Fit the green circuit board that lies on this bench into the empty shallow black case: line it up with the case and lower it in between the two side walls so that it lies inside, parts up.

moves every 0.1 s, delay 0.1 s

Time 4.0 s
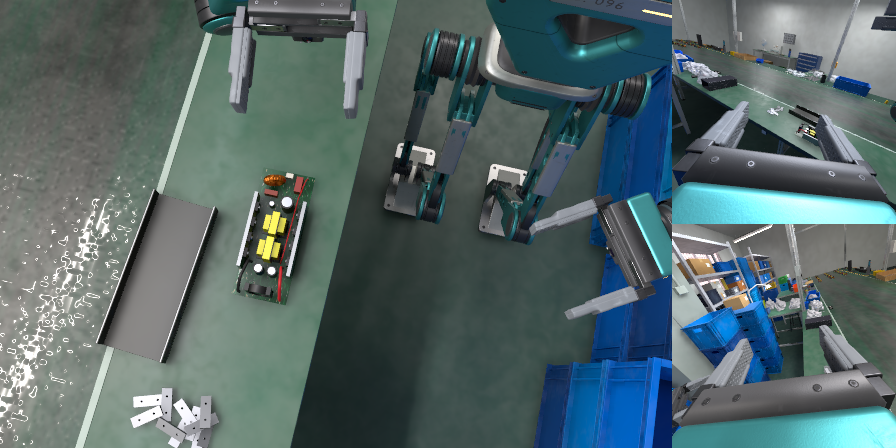C577 R489639310493507401401509508094e460700378 L561683280406507467467503595094e653737321

hold
R498505498501500500500
R495513496502500500500
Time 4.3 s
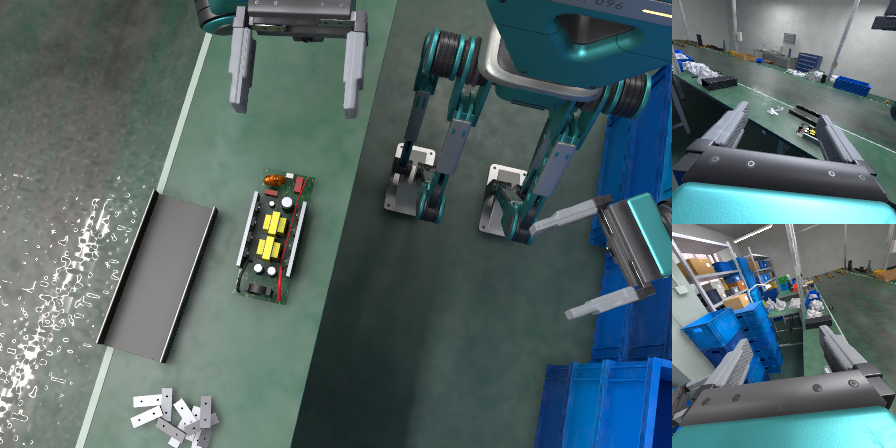C577 R488640309493508401401509508094e461700378 L561683280406507467467503595094e653737321

R490525493505501500500
R486538491509501499500
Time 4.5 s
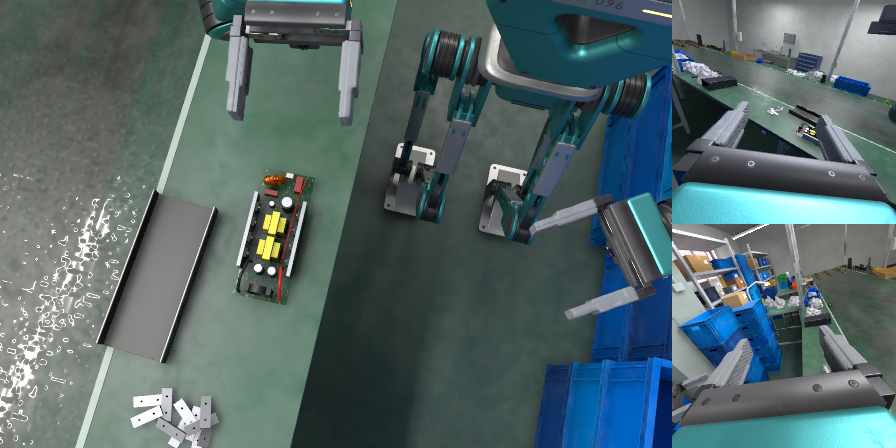C577 R486645308492511401401508509094e463705377 L561683280406507467467503595094e653737321

R483547491512501499500
R483551493513501499500
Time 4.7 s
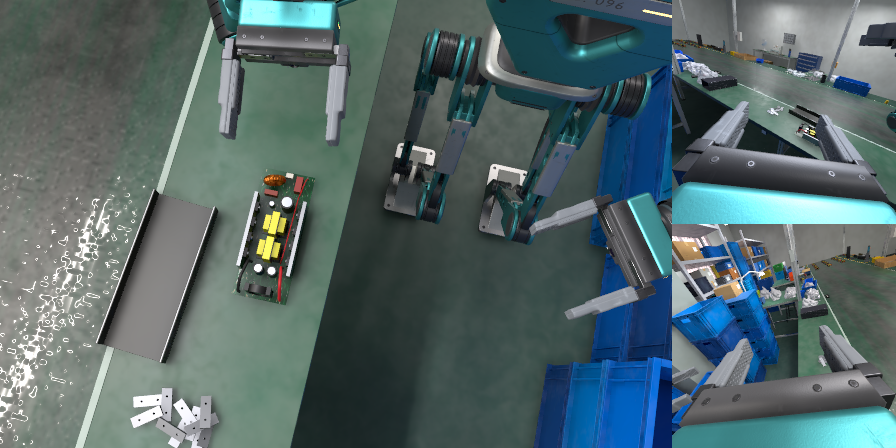C577 R482658305492522403401508510094e467712379 L561683280406507467467503595094e653737321

R485553496514501499500
R486554499516501499500
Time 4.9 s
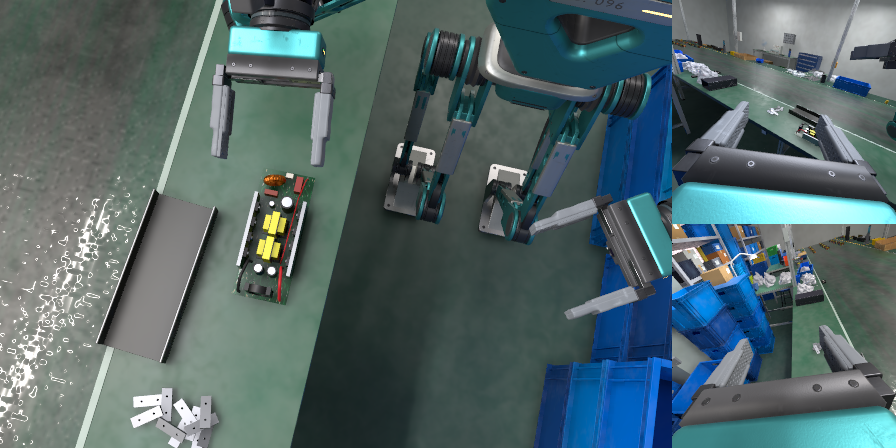C577 R478670305491533406401508512094e471719382 L561683280406507467467503595094e653737321

R488555502517502499500
R489555503517502499500
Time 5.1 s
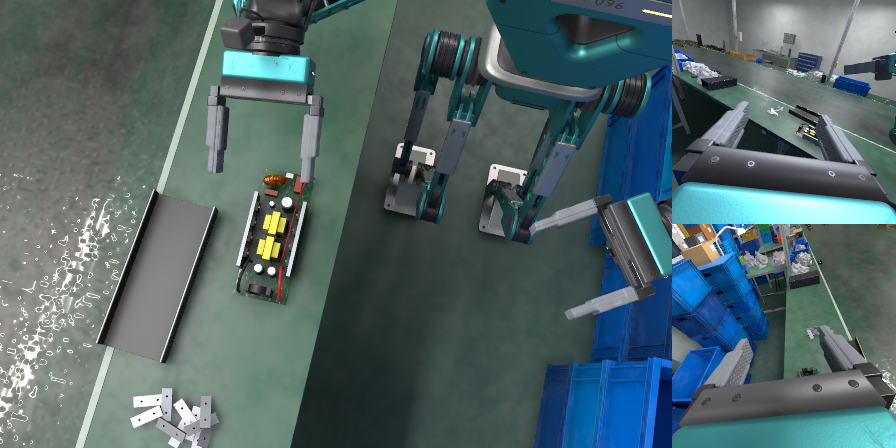C577 R476683305490545411401506514094e474722386 L561683280406507467467503595094e653737321

R490555505517501499500
R491555507517501499500
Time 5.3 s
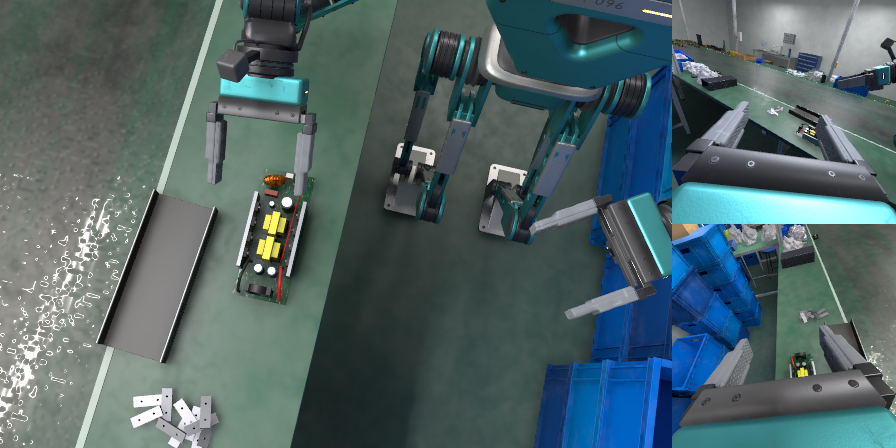C577 R474692306490554416401505515094e477725391 L561683280406507467467503595094e653737321

R494555508517502499500
R495555508516502499500
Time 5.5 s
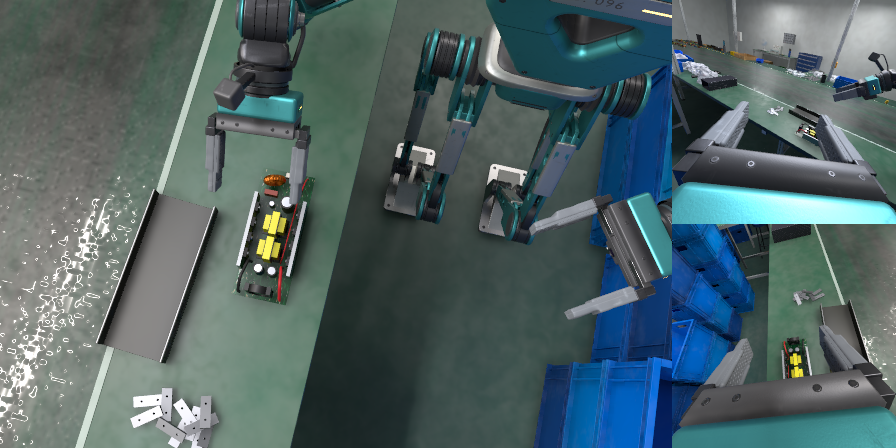C577 R473704308489564424402504517094e479727395 L561683280406507467467503595094e653737321

R495554508515501499500
R497554507514501499500
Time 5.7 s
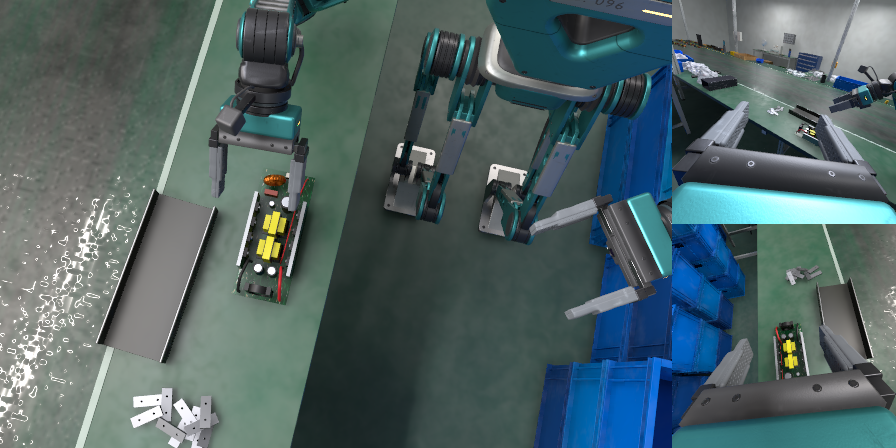C577 R471717309489573432402503518094e481728400 L561683280406507467467503595094e653737321

R499553505512501500500e513507513
R501550503509501500500e515508511
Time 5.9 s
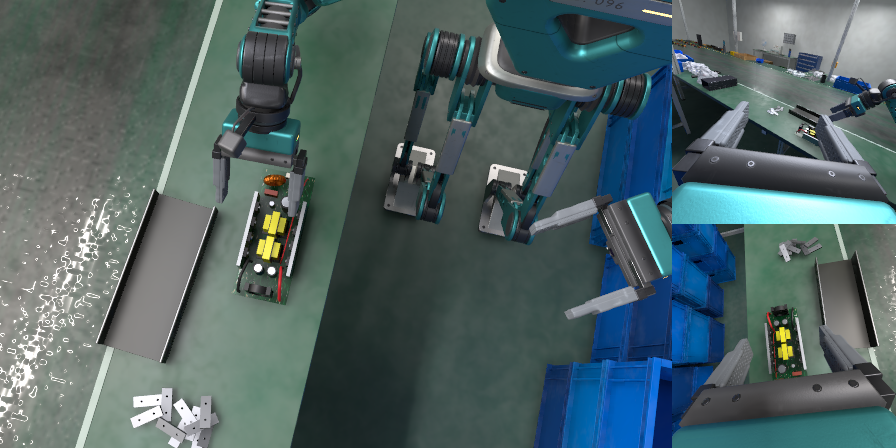C577 R471729310489579439402501519094e484729403 L561683280406507467467503595094e653737321

R501538502506501500500e512506509
R501523501502500500500e508504506
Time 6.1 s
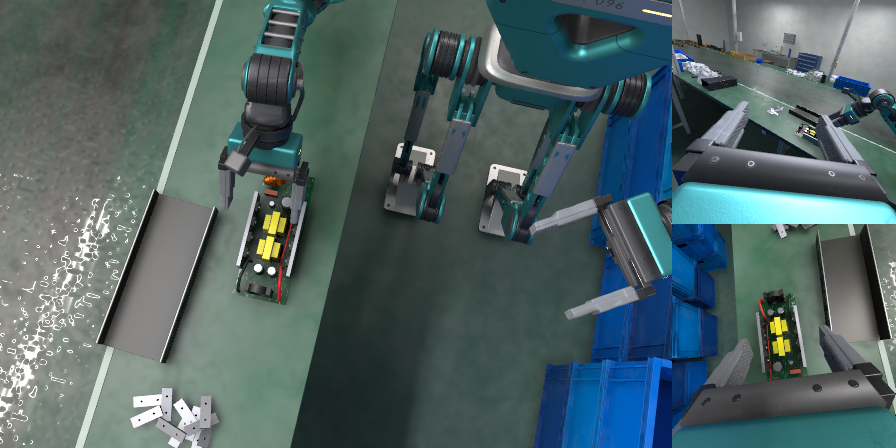C577 R471739311488582444402500520094e487731405 L561683280406507467467503595094e653736321

R501510500
hold
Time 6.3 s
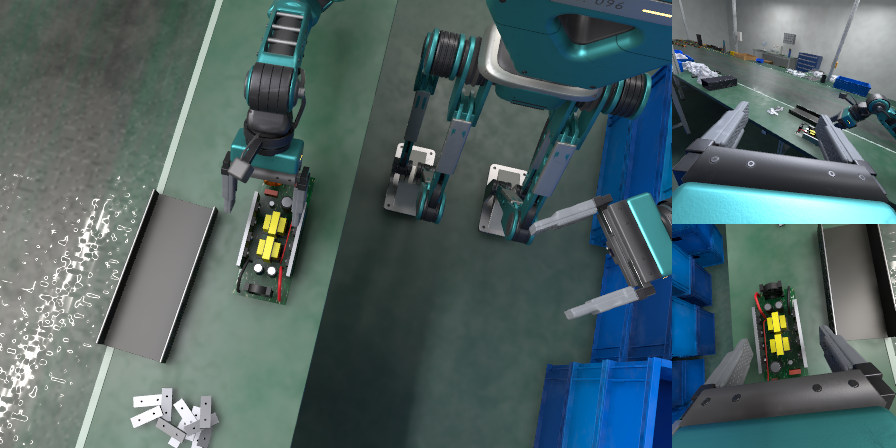C577 R472741311489582443402500520094e488731406 L561683280406507467467503595094e653737321

R500500499
hold
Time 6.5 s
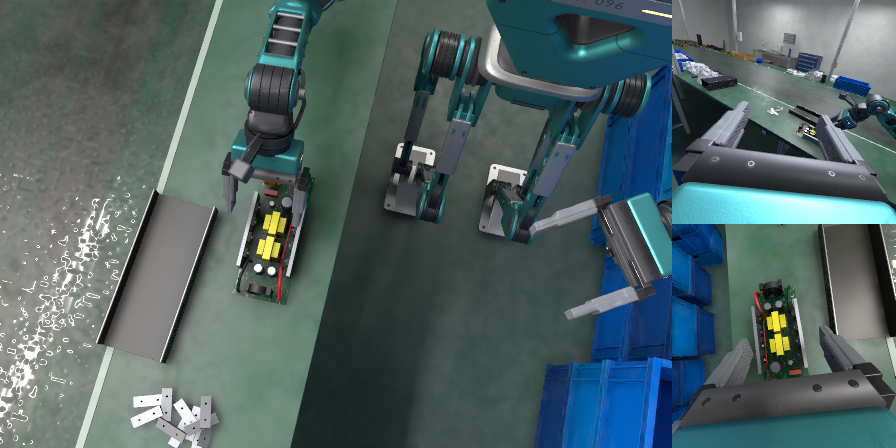C577 R472741311489582443402500520094e488731406 L561683280406507467467503595094e653737321

hold
hold
R503503499
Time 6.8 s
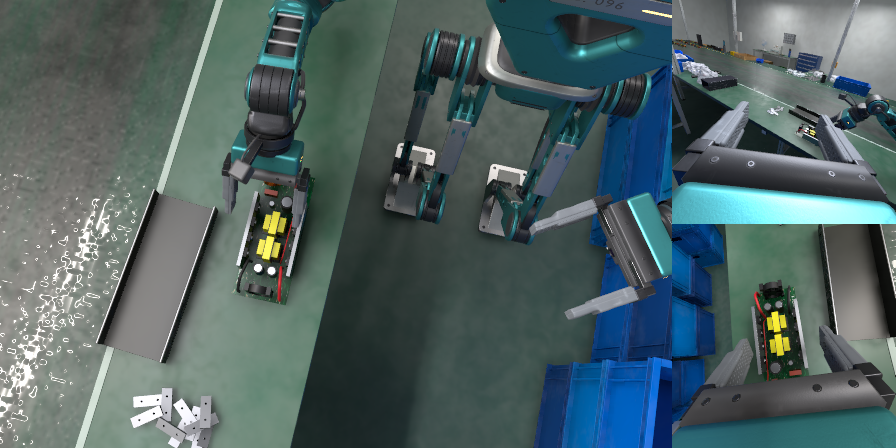C577 R472741311488582443402500520094e488731406 L561683280406507467467503595094e653737321

R506506496
R506512492
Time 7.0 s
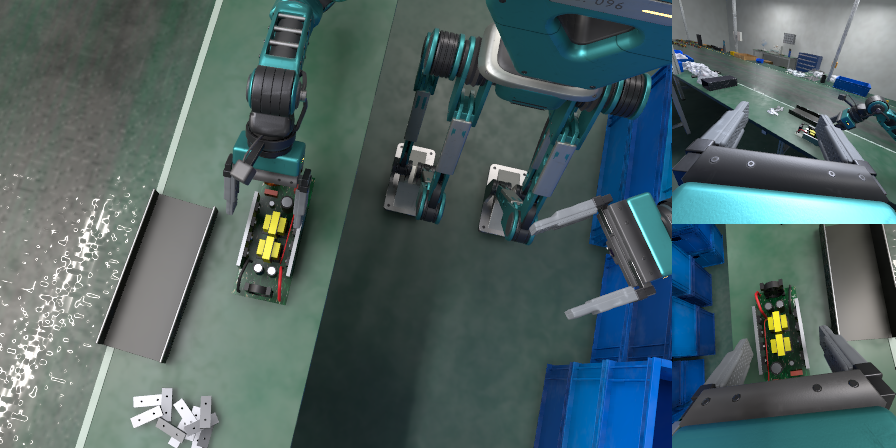C577 R473743309488582443402500520094e489732406 L561683280406507467467503595094e653737321

R504516490500501500500
R502515490
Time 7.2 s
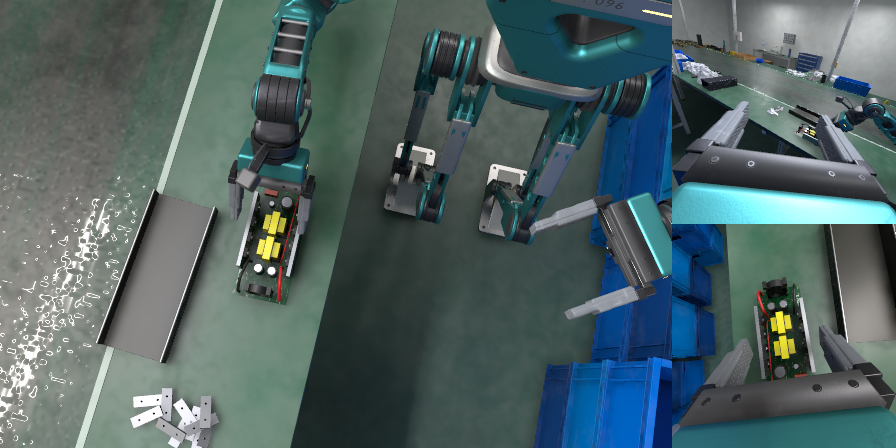C577 R474746308488582443402500520094e490733405 L561683280406507467467503595094e653737321

R500513491
R498511492
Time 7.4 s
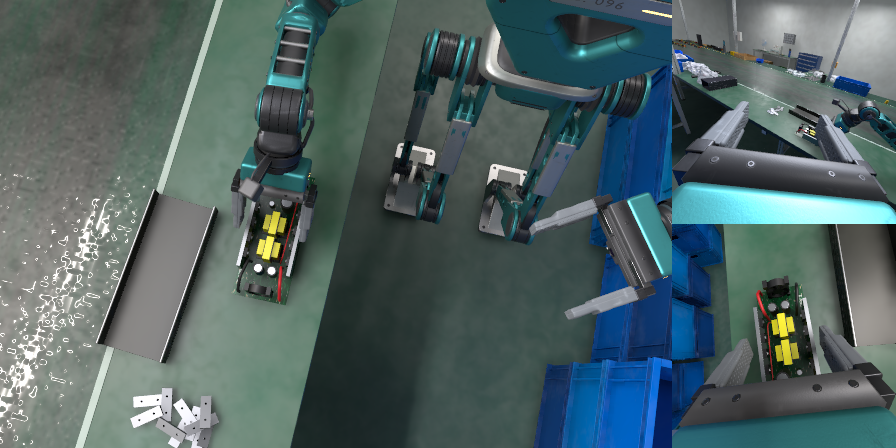C577 R474749306488582443402500520094e490734403 L561683280406507467467503595094e653737321

R499509494
R499506496
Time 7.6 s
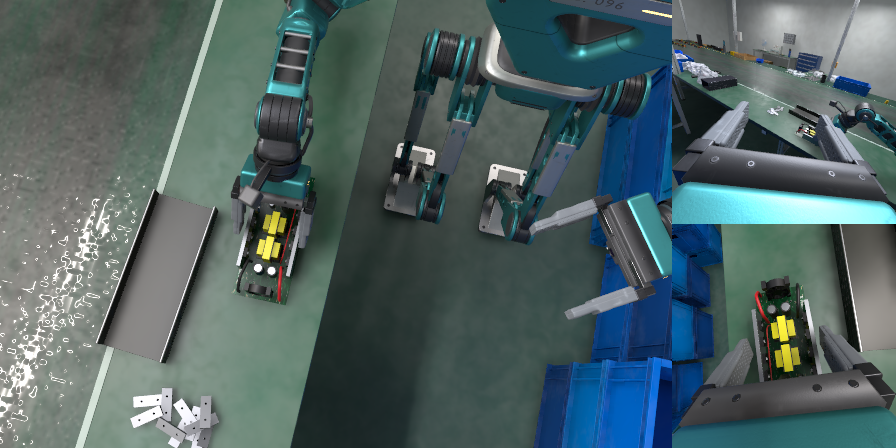C577 R474751304488582443402500520094e491734403 L561683280406507467467503595094e653737321

R499504498
hold
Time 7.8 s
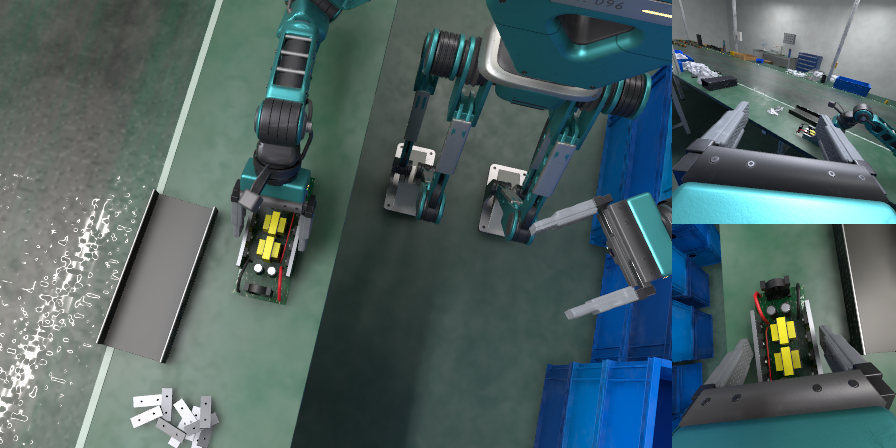C577 R473752304488582443402500520094e491734402 L561683280406507467467503595094e653737321

hold
R500500500
hold
R500500500500500500477
hold
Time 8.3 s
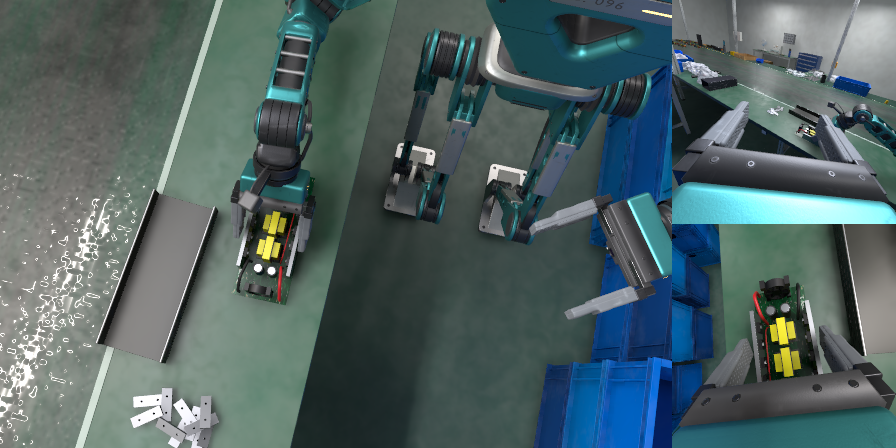C577 R473752304488582443402500520094e491734402 L561683280406507467467503595094e653737321

hold
hold
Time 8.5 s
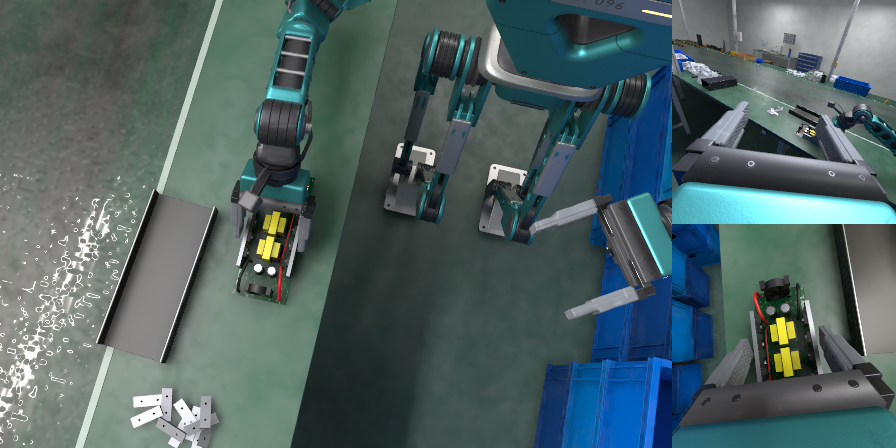C577 R473752304488582443402500520087e491734402 L561683280406507467467503595094e653737321

hold
hold
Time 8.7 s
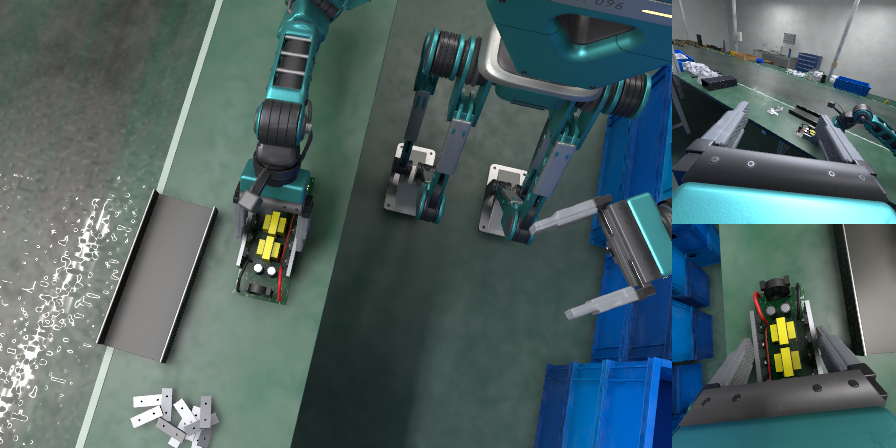C577 R473752304488582443402500520087e491734402 L561683280406507467467503595094e653737321

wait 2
R500496500
R498490499
R489478495
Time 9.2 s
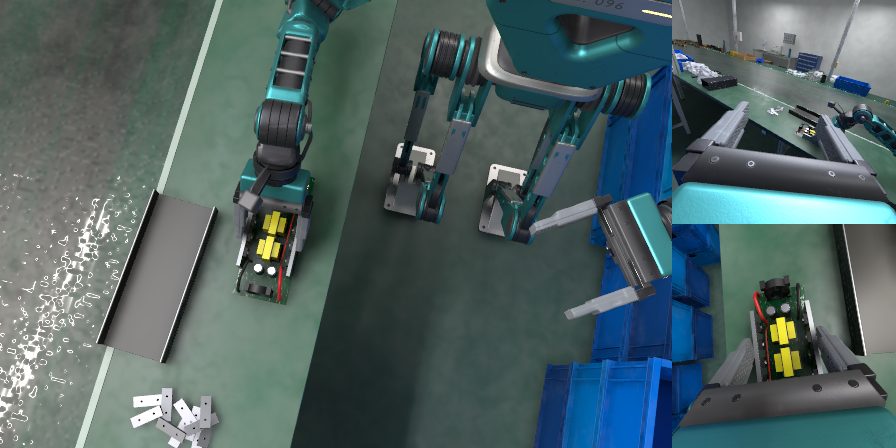C577 R473751304488582444402500520087e490734402 L561683280406507467467503595094e653737321

R479470492
R468470489500501500500
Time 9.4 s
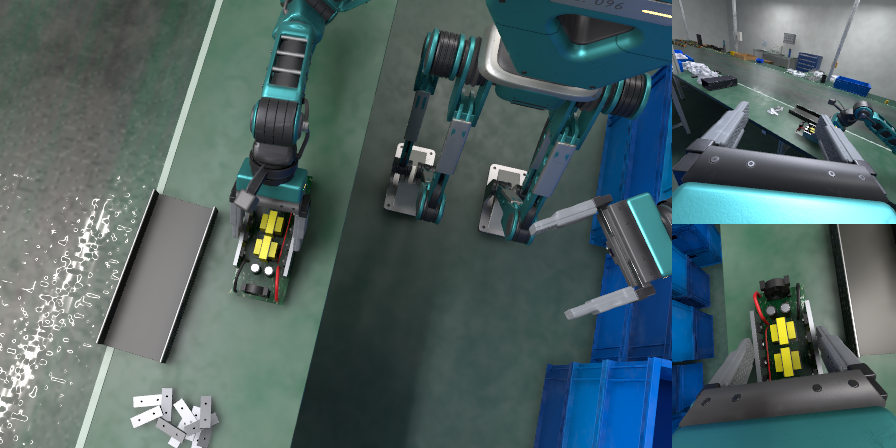C577 R470746302488582444402500520087e485732398 L561683280406507467467503595094e653737321

R460476486500502500500e480488476
R456484484499503500500
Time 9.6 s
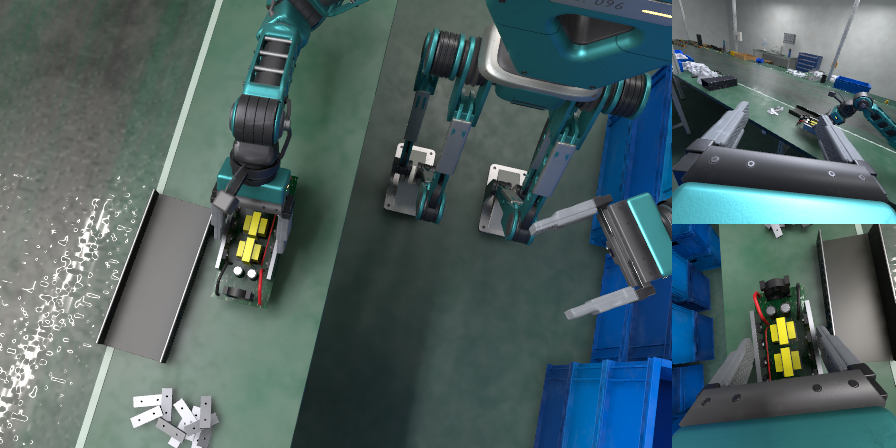C577 R462740299488582444402500521087e481729392 L561683280406507467467503595094e653737321

R454489484499503501500
R454494484500503501500
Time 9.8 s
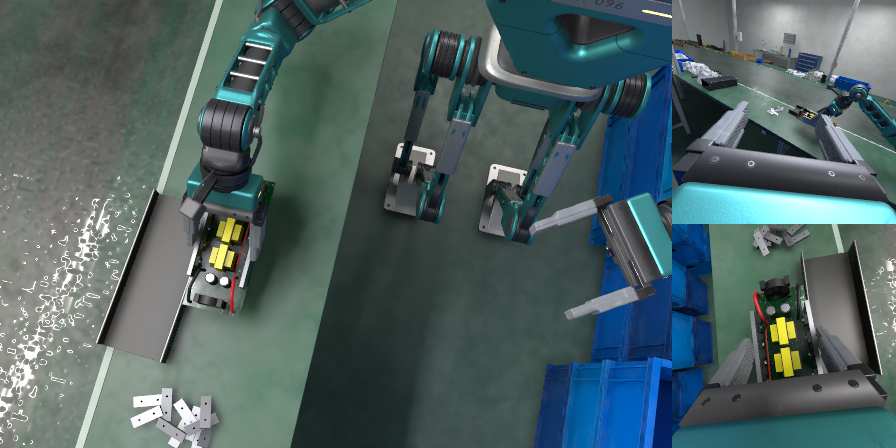C577 R452737295487582444403501523087e477726388 L561683280406507467467503595094e653737321

R454498483500503501500
R457504484
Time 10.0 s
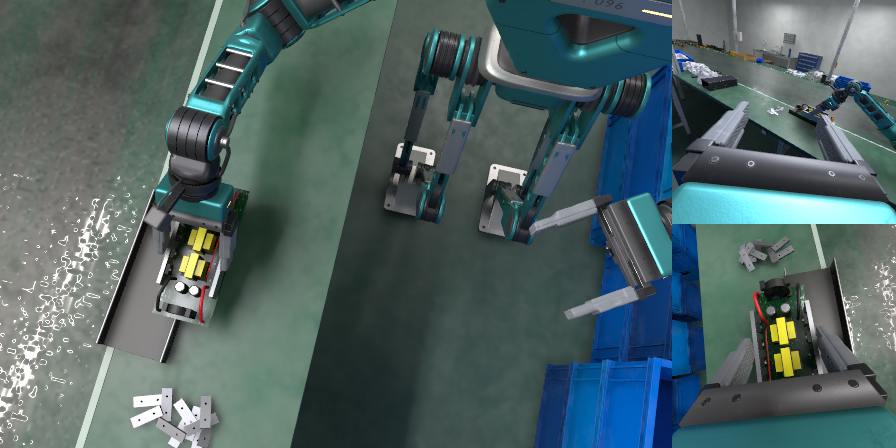C577 R442736292486582445403500525087e473722383 L561683280406507467467503595094e653737321

R462508487499502500500
R475508492
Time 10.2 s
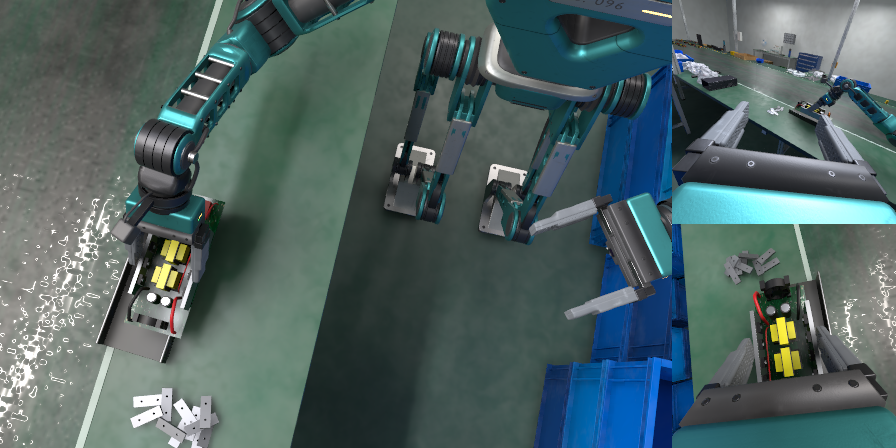C577 R433738288485582445404500526087e472719379 L561683280406507467467503595094e653737321

R489506496e501500492
R497502499500500501500
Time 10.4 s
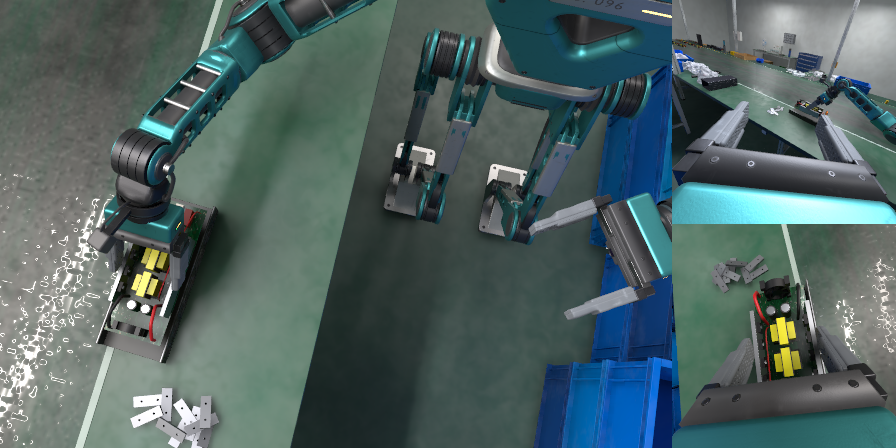C577 R428740286485582444404501527087e472719377 L561683280406507467467503595094e653737321

R500500500
hold
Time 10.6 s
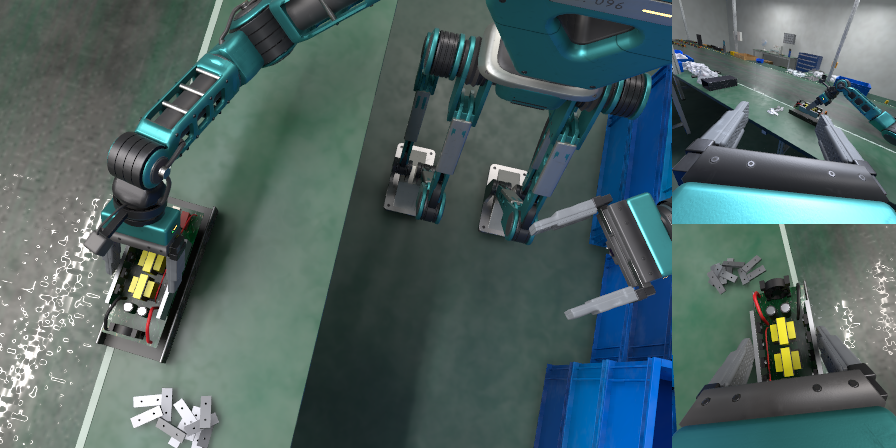C577 R428740286484582444404500527087e472719377 L561683280406507467467503595094e653736321

hold
R500501500
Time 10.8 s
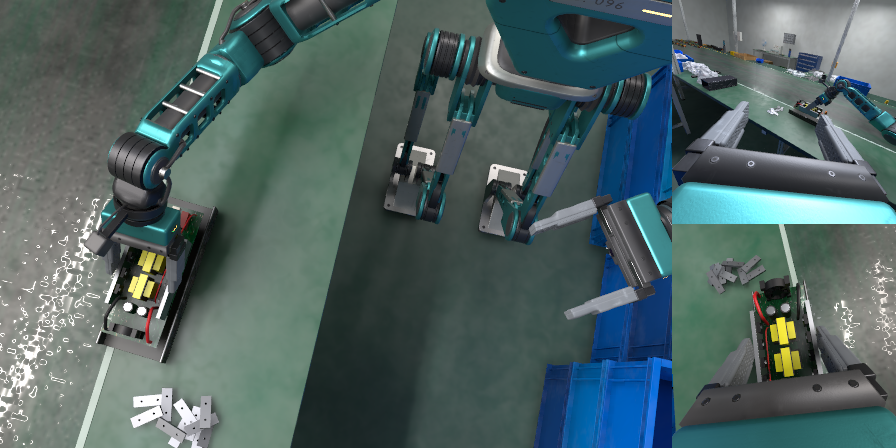C577 R428740286484582444404500527087e472719377 L561683280406507467467503595094e653736321

R500504501
R501508501
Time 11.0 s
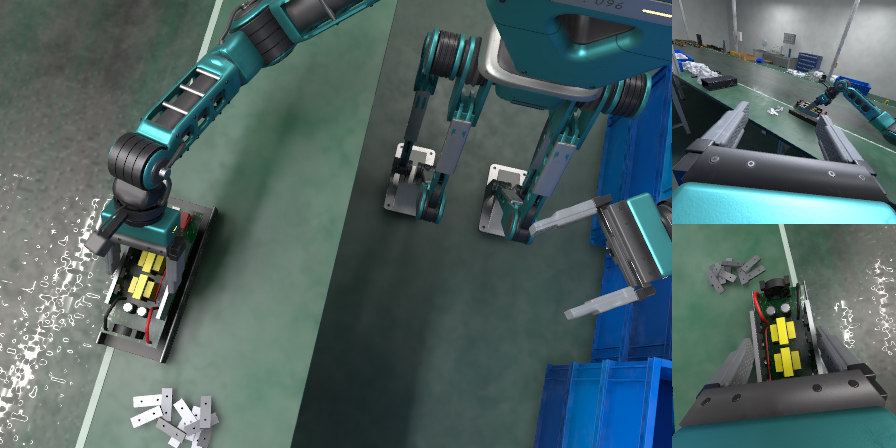C577 R427741286484582444404500527087e472720377 L561683280406507467467503595094e653736321

R500510501
R500510500
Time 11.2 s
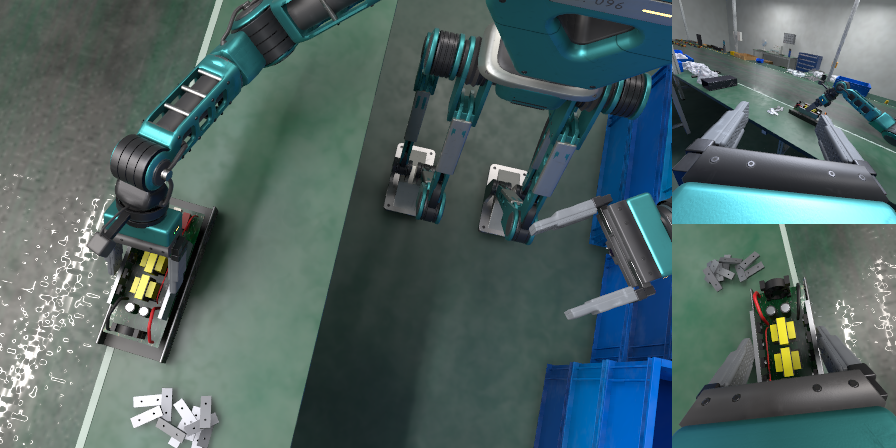C577 R427744286484582444404500527087e473720377 L561683280406507467467503595094e653736321

R500509500
R501508500
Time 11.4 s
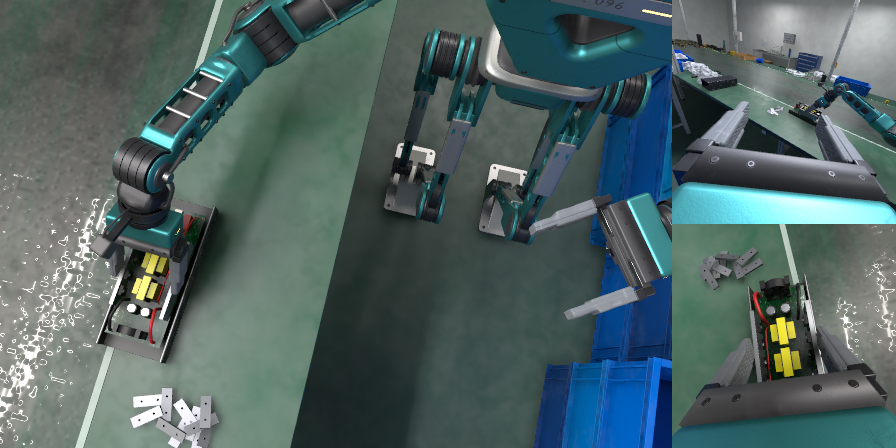C577 R427746286484582444404500527087e473721377 L561683280406507467467503595094e653736321

R501507501
R500506501
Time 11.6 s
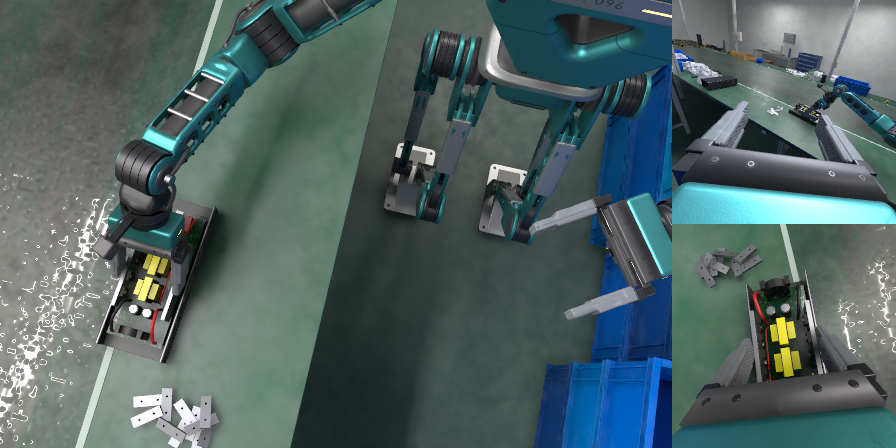C577 R428748286484582444404500527087e474722378 L561683280406507467467503595094e653736321

R500505500
R501504500
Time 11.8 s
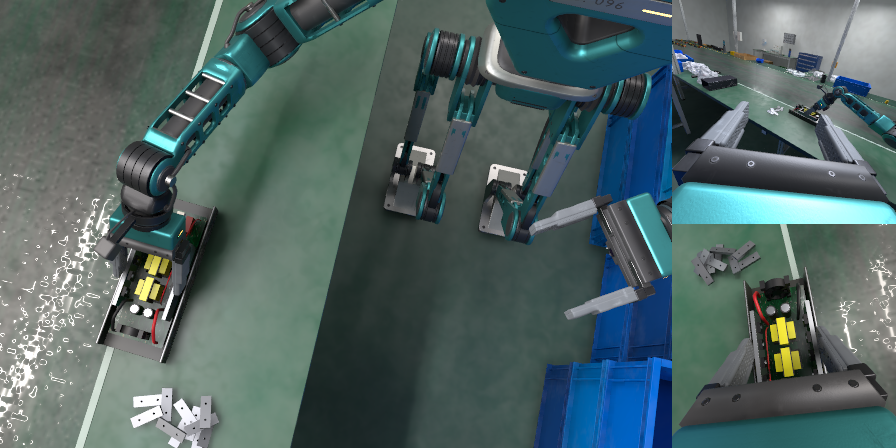C577 R428750286484582444404500527087e474722378 L561683280406507467467503595094e653736321

R500503500
R500502500
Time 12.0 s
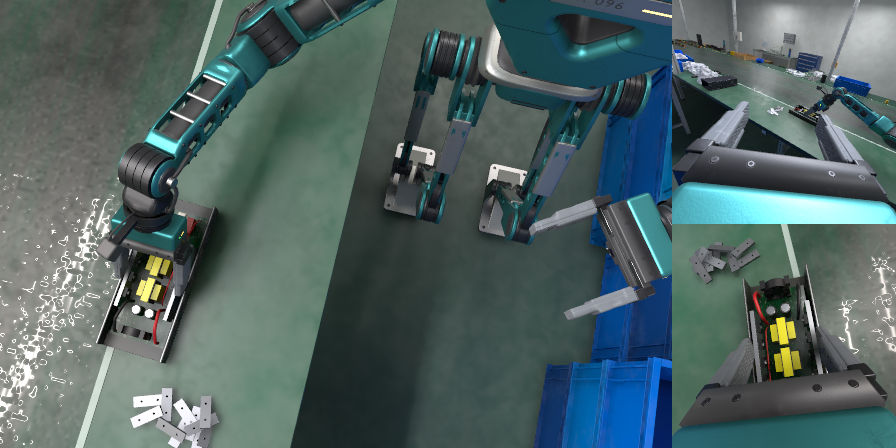C577 R427751286484582444404500527087e474722378 L561683280406507467467503595094e653736321

hold
hold
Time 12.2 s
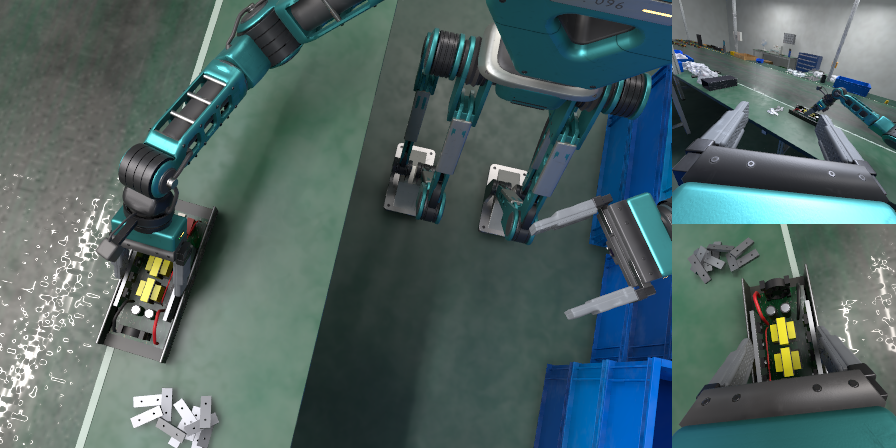C577 R427751286484582445404499527087e474722378 L561683280406507467467503595094e653736321

R500501500500500499510
R500500500
